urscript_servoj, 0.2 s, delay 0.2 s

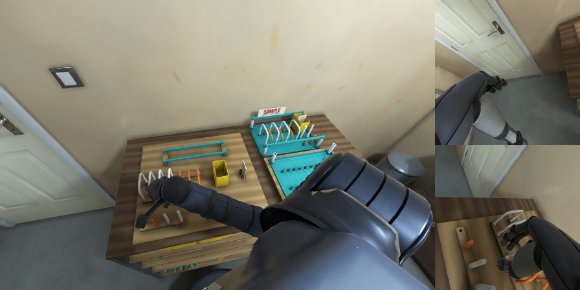R joints 3 12 -32 120 -3 -82 24, 437 -78 150, 0 0 -100, 98 18 0, 21, tips 15 29 125, 24 65 126, 6 65 125, -10 40 66, -21 39 59. L joints 24 61 9 141 67 -107 42, 392 317 430, 0 0 -100, -100 0 0, 96, tips 15 12 123, 21 -106 124, 4 -106 125, -13 -107 122, -28 -104 102. Torso joints 849. Base. Head -41 49. Camera 109 -52 758, 50 -44 -75, -66 -75 0
servoj([0.0586, 0.2117, -0.5535, 2.0958, -0.0491, -1.4349, 0.4242]) # right
rq_move(200) # right
set_thumb([0.015, 0.029, 0.125]) # right
set_index([0.024, 0.065, 0.126]) # right
set_middle([0.006, 0.065, 0.125]) # right
set_ring([-0.010, 0.040, 0.066]) # right
set_little([-0.021, 0.039, 0.059]) # right
servoj([0.4125, 1.0729, 0.1508, 2.4548, 1.1701, -1.8713, 0.7253]) # left
rq_move(0) # left
set_thumb([0.015, 0.012, 0.123]) # left
set_index([0.021, -0.106, 0.124]) # left
set_middle([0.004, -0.106, 0.125]) # left
set_ring([-0.013, -0.107, 0.122]) # left
set_little([-0.028, -0.104, 0.102]) # left
set_torso([0.849])
set_base([0.000, 0.000, 0.0000])
set_head([-0.7216, 0.8505])

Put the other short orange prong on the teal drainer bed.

servoj([0.1566, 0.2245, -0.7754, 1.9354, -0.0659, -1.3289, 0.5755]) # right
servoj([0.4149, 1.0730, 0.1492, 2.4557, 1.1712, -1.8723, 0.7272]) # left
set_base([0.000, 0.000, -0.0001])
